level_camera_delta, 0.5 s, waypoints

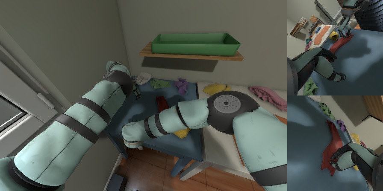R 9 506 256, 9 99 9, 69 -13 72, 1, tips 14 35 102, 18 47 104, 3 51 104. L -100 417 439, 0 100 0, -91 0 43, 52, tips 13 -7 105, 18 -72 106, 3 -72 105. Base. Head 17 29. Camera 1259, -5 68 73, 100 8 0

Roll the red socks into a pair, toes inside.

R503504503501500499499t502521489i499484493m501490497 L500500500500500500501t500500500i500500500m500500500 B500500500
